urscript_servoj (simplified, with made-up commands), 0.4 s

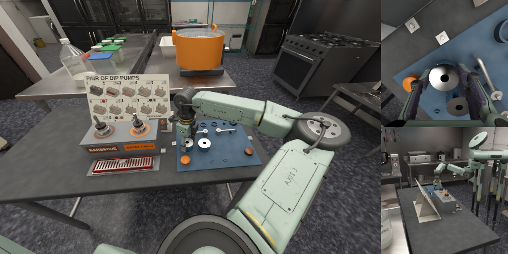R joints 38 102 -87 118 -78 87 -1, 618 163 837, 0 0 -100, 99 -15 0, 56. Torso joints 600. Base. Camera 235 25 1334, 69 22 -69, 30 -95 0
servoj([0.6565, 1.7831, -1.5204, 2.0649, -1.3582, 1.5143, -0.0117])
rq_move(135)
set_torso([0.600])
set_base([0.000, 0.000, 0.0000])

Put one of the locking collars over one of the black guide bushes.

servoj([0.6565, 1.8618, -1.3905, 2.0118, -1.2301, 1.6025, -0.0576])
rq_move(153)
